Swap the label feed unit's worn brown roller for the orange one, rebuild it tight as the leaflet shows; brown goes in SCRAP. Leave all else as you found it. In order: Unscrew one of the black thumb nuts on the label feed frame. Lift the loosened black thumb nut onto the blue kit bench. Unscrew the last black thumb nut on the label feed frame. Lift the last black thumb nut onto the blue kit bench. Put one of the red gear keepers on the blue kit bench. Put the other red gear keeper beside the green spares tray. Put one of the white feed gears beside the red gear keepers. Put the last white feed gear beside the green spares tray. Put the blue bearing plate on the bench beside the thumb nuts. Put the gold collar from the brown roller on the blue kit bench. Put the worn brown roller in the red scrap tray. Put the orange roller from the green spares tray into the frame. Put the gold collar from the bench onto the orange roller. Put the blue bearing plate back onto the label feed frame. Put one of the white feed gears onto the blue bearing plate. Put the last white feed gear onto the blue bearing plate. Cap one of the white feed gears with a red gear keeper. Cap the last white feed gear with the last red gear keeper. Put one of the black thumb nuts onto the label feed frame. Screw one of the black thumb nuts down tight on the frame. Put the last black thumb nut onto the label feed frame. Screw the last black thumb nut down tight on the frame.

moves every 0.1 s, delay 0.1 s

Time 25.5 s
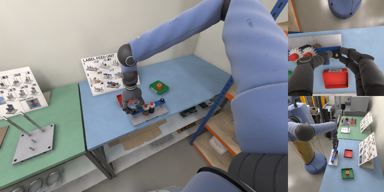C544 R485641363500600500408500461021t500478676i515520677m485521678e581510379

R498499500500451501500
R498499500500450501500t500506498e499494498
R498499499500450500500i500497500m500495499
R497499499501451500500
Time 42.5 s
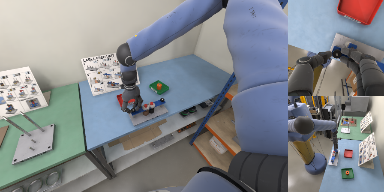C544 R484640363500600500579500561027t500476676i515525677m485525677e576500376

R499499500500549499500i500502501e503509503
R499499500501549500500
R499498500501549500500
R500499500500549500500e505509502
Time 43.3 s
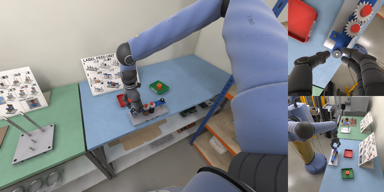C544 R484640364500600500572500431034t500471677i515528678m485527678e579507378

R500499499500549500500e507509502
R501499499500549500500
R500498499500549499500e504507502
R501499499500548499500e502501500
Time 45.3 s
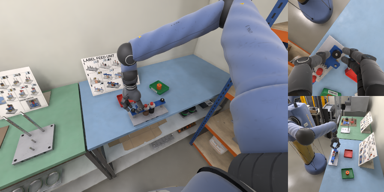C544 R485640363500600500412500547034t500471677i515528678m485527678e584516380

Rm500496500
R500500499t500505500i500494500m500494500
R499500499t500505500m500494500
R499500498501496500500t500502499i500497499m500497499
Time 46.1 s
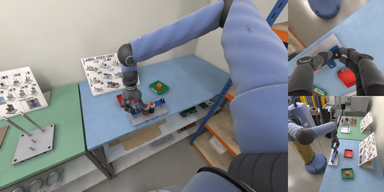C544 R485641363500600500401500512020t500478676i515520678m485521677e584516380

R499499500500451500500t500506498i500496499m500496499
R499499500500450500500e498493498
R498498500500450500500t500507498i500495499
R498498500501451500500t500506498
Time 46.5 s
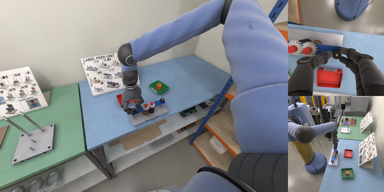C544 R485641363500600500417500444020t500478676i515520678m485521677e583513379

R498499500500451500500e499495499
R498499500500451500500
R497499499500451500500e498495499
R497499499500451501500
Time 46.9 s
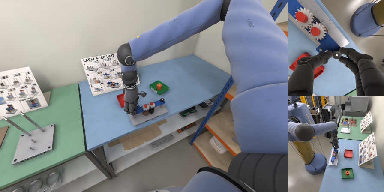C544 R485641364501600500474500403020t500478676i515520678m485521677e581510379

R497499499500451501500e499494498
R497499498500451500500
R497499498501450500500e496492498
R497499498500450500500
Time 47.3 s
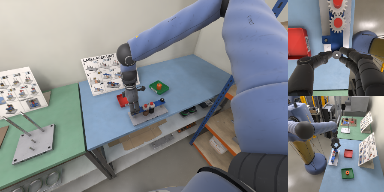C544 R484641364501600500544500410020t500478676i515520678m485521677e579507378

R497498497500451500500e497493498
R498499497500451501500
R498499497500451501500e499494498
R499499497500451500500
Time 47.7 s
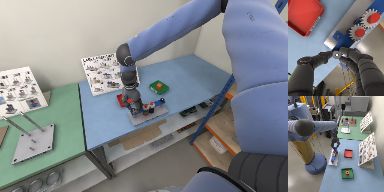C544 R484641364500600500592500462020t500479676i515520678m485521678e577503377

R498499497500451500500e497493498
R498499497500451500500
R499499497500451501500e500494497
R500499497500450501500
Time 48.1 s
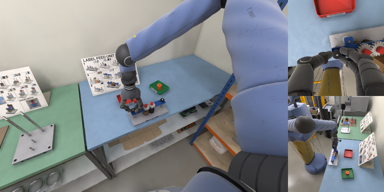C544 R484641363501600500595499531020t500479676i515520678m485521678e575500376

R500499497500450500500
R500499497500451500500e499494498
R500498498500464500500
R500497498500483500500
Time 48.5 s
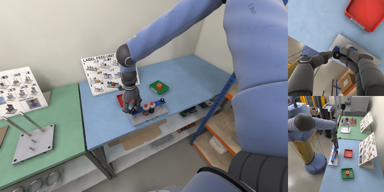C544 R484641363500600501552500585020t500479676i515520678m485521678e574496375

R500496498
R500495498
R499496499500500500500
hold
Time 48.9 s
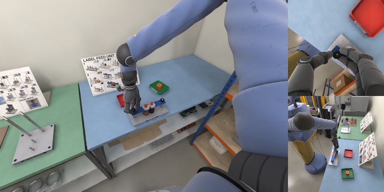C544 R484640362500600501545500589020t500479676i515520678m485521678e574495374

hold
R499498498
R500495498
R500491498
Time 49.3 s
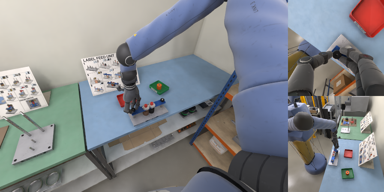C544 R484639362500600500545500589020t500479676i515520678m485521678e574495374

R499489499
R499489499
R499493499
hold
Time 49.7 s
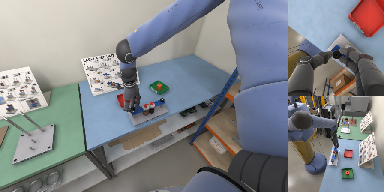C544 R484636363500600501545500589020t500479676i515520678m485521678e575493373

hold
R495490497500502500500
R491482495500506500500e496490495
R486484493500516500500t500505499i500494498m500495499e491492497
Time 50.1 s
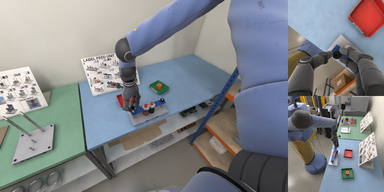C544 R483633362500600500547500588020t500479676i515520678m485521678e575492372

R481491491500527500500
R474499488500534499500
R468504486500537499500
R469507486500538500500e471514509
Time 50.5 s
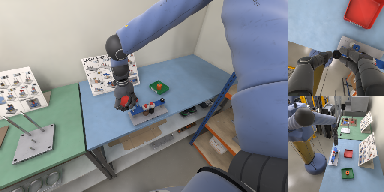C544 R474631358501600500578499563020t500478676i515519678m485521678e568490373

R474508488500538501500e477513507
R476510488500538500500
R474512487500538500500
R471514487501538500500
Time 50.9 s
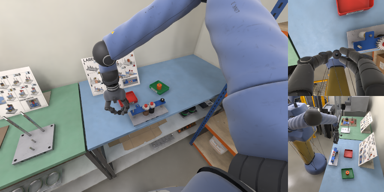C544 R463635353501600500599499513020t500478676i515519678m485521678e556495376

R470515487501538500500e471522508
R470515486500538500500e471521506
R471514487500538501500e471521504
R472514487501538501500
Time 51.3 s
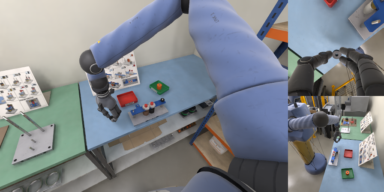C544 R451642348501600500591499458020t500478676i515519678m485521678e543504378

R472514487501538500500
R471514487500538500500
R471514487500538500500e473523502
R475513488500538500500
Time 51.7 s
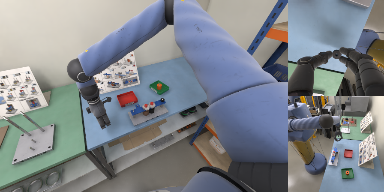C544 R440648343500600500555500417020t500478676i515519678m485521678e530513379

R478513489501536500500
R481516491501526501500
R485520493501515501500
R491521495500507500500
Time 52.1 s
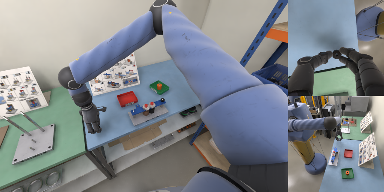C544 R431655340500600500514500401020t500478676i515519678m485521678e521523380

R496517497
R499510498
hold
hold
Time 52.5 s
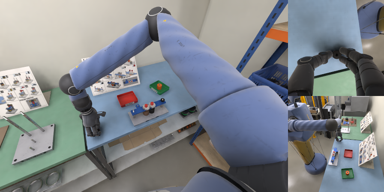C544 R430662339500600500510500401020t500478676i515519678m485521678e517529380

R499498499
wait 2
Rt500503499i500498499m500498499
R500498499t500501500i500499500m500499500
Rt500498500i500502500m500502500
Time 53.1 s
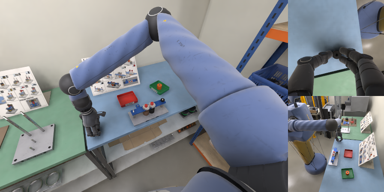C544 R430662339500600500510500401020t500478676i515520678m485521678e517529380

R499496499t500497500i500503500m500503500
R499487499t500496500i500504500m500504500e503489499
R502477500500502500500t500492500i500509500m500508500
R515474505500510500500
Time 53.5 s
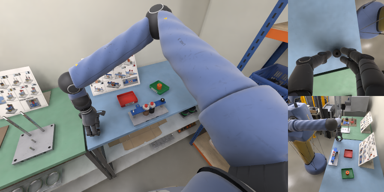C544 R430658339500600500510500401027t500474677i515523678m485524678e517527379

R529477512500520500500
R541475518500528500500i500503500
R546471520500532499500e557487507
R548468520500534499500e558484503
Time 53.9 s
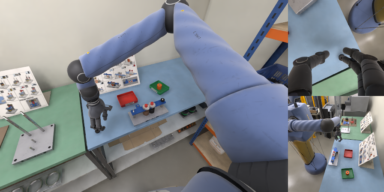C544 R443647345499600501479500402040t500468677i515530678m485530678e532522382

R547468520500534499500e559484500
R548470520500533499500e562487498
R549473521499532499500e562487495
R549480521499534499500e557477489
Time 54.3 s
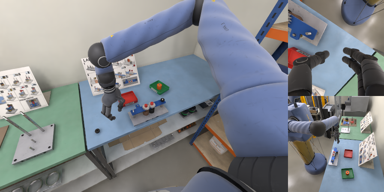C544 R463635354499600501436500423040t500468677i515531678m485531678e557514383

R549487521500536499500e554481488
R551492521500537499500e557495489
R553496523500538499500e561507490
R555499524500538499500e561512488
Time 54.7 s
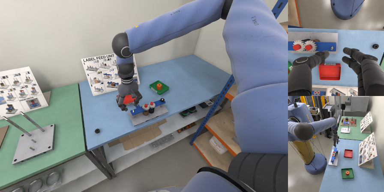C544 R484630364499600500406499466040t500468677i515531678m485531678e582508378

R555499524500538499500e560512485
R555499523500538499500e559511482
R555499523500538499500e558511479
R554498523500538499500e554513478
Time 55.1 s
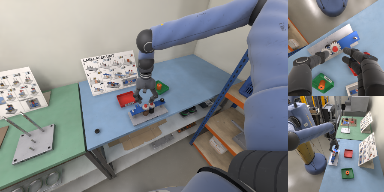C544 R507631374499600500402500521040t500468677i515531678m485531678e607513372

R552498522500537499500e550512477
R546499519501533499500e538500477
R537500515501528499500e528495480
R525501510501519499500e519500487
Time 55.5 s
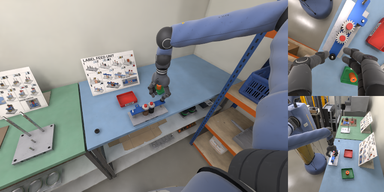C544 R528630384499600500425499566040t500468677i515531678m485531678e627515362

R516504507500511499500e512507494
R508504503e506506498
hold
hold
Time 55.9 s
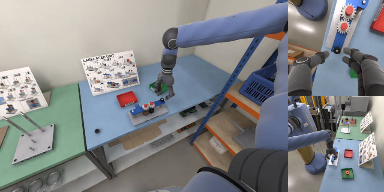C544 R534632387500600500436500577040t500468677i515531678m485531678e633516359

hold
hold
hold
hold
R499509499500504500500
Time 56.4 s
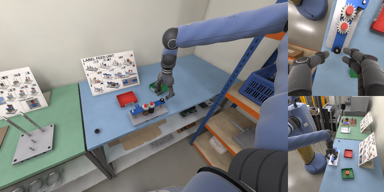C544 R534632387500600500435500576040t500468677i515531678m485531678e633516359

R499518500500507500500
R500521500
R499517499
R499509498
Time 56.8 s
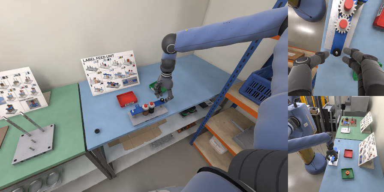C544 R534639387500600499440501580040t500468677i515531678m485531678e632519361

R499502498501500500500
hold
hold
Rt500504500i500496500m500496500
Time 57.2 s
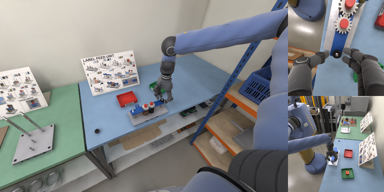C544 R534641387500600500440500580040t500468677i515531678m485531678e632521361

R500499499t500512500i500488500m500488500
Rt500503499i500498499m500498499
Rt500502500i500498500m500498500
Rt500501500i500499500m500499500
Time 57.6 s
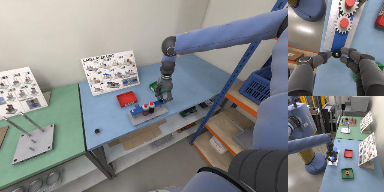C544 R534641387500600500440500580027t500475676i515524678m485524678e632521361

Rt500505500i500496500m500496500
Rt500502500i500497500m500497500
Rt500504500i500495500m500495500
Rt500502500i500499500m500499500
Rt500504499i500498499m500497499
Rt500504498i500498498
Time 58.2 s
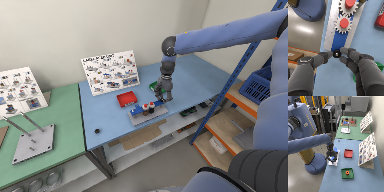C544 R534641387500600500440500580022t500478677i515522678m485522678e632521361

R499500499i500497499m500497499
Rt500505498i500496499m500495498
Rm500495499
Rt500506498i500496499
hold
hold
Rt500507498i500495499m500495498
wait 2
R500499499500480500500e500498499
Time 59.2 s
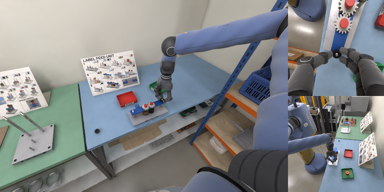C544 R534642387500600500440500580019t500479676i515520678m485521678e632521361

R500499499500461500500
R500499499500452500500e499496499
R500500500500451500500
R500499500500450500500e500497499
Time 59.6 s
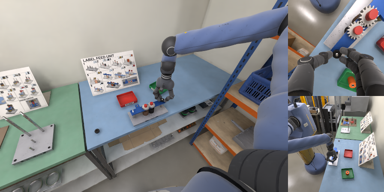C544 R534641387500600500408500538019t500479676i515520678m485521677e632519361

R499499500500450500500
R499499500500451500500e498496500
R499499500500451500500
R499499500501451500500e499496499
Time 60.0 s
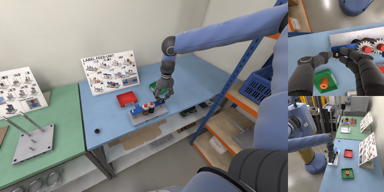C544 R534641388500600500405500468019t500479676i515520678m485521677e631517361

R499500499500451500500
R498499499500451500500e499496500
R498499500500451500500
R498499499500450500500e498495500
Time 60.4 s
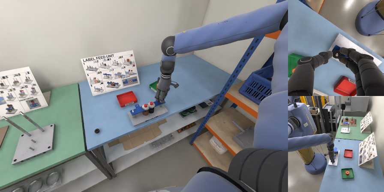C544 R534641388500600500449500414019t500479676i515520678m485521677e630515361

R498499499500450500500
R498499499500451500500e500495499
R498499498500451500500
R498499498500451500500e498496500
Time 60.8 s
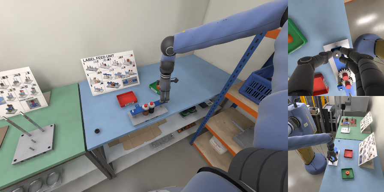C544 R533641388500600500519500402019t500479676i515521678m485521677e628512361

R498499498500451500500
R498499498500451501500e498496499
R498499497500451501500
R499499497500451500500e499495499
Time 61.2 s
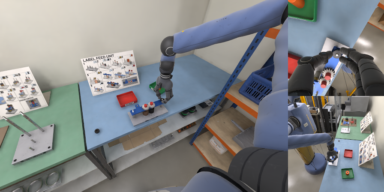C544 R533641388500600500579500438019t500479676i515521678m485521677e627510361

R499499497500450500500
R499499497500450500500e498494499
R499499497500451500500
R499499497500451500500e499494499
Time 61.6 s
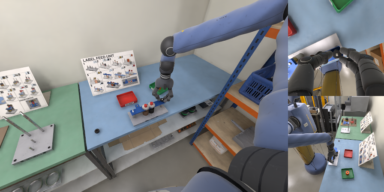C544 R533641387500600500600500505019t500479676i515521678m485521677e625507360

R500499497500451500500
R500499498500463500500
R499500498500483500500
R499499499500496500500
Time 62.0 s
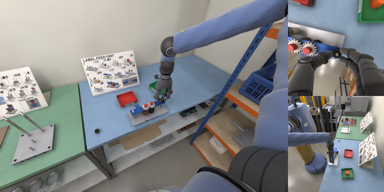C544 R533641387500600500580500560019t500479676i515521678m485521677e624504360

hold
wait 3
Rt500504499i500496499m500496500
R499498498500503500500t500501500i500499500m500499500e507513501
R499497499500520500500t500499500i500501500m500501500e511519501
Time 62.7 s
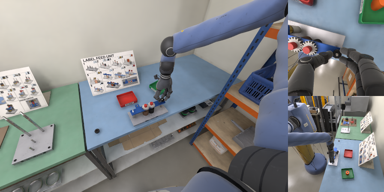C544 R533641387500600500579500561019t500479676i515521678m485521678e624504360

R499498500500539500500t500497500i500502500m500502499
R499498500500549500500t500496500i500504500m500503500
R499498500500550500500t500495500i500505500m500505500e503509501
R499499500500550500500t500495500m500504500
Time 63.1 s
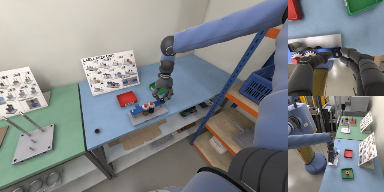C544 R533641387500600500598500519024t500477676i515523678m485523678e627510361

R499499500501550499500e503507501
R500499499500550499500t500498500m500501500
R500498499500550500500e504507500
R500498500500550500500t500499500
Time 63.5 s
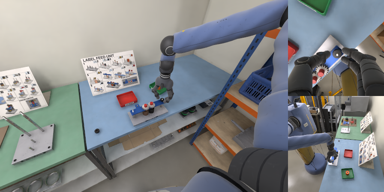C544 R533641388500600500586500449033t500472676i515527678m485527678e628513361

R501499499500550500500e503508500
R501499499500550500500
R500498499501550500500e504506499
R500499499500550499500
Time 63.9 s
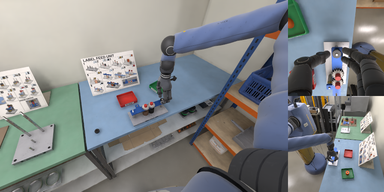C544 R533641388500600500530500405034t500471676i515527678m485527678e630516361

R500499499500550499500
R501499499500550500500e505508499
R501498498500549500500
R501498498500549500500e503506499
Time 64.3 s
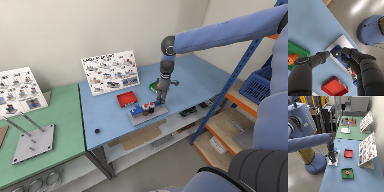C544 R534641388500600500459500409034t500471676i515527678m485527678e631518361

R500499497500548500500e501502499
R499499498500548500500e500498499
R500498498500549500500
R500498497500550500500e503505499
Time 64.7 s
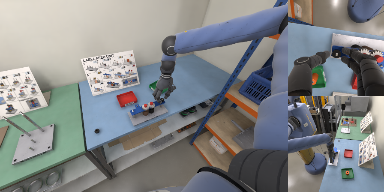C544 R534641388500600500409500457034t500471676i515527678m485527678e631518361

R500499497500550500500
R499498498500550499500
R499499498500550499500e502507501
R498499497500550500500
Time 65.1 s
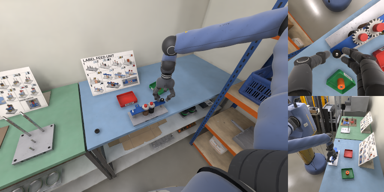C544 R534641387500600500404500529034t500471676i515527678m485527678e632520361

R498499497500537500500e504503499
R499498498500518500500
hold
hold
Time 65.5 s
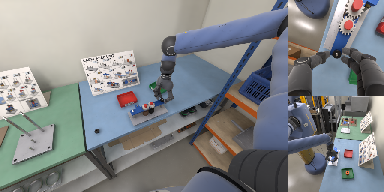C544 R534641387500600500431500572034t500471676i515527678m485527678e632521361

hold
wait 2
R500499499t500504500i500495500m500496500
R499500499
Rt500504500i500495500m500496500
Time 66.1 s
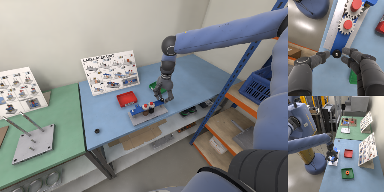C544 R534641387500600500431500573033t500471676i515527678m485527678e632521361

R499500499t500504500i500495500m500496500
R500500499t500504500i500496500m500496500
R500500498501496500500t500504500m500496500
R500499499501480500500t500501500i500498499m500500499
